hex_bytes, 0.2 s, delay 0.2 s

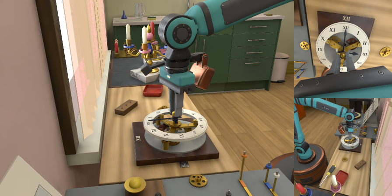R 75 312 636, 0 100 0, -44 0 90, 17. Camera 417, -1 39 92, 100 3 0

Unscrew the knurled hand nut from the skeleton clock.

8008028097FE81158EFF5
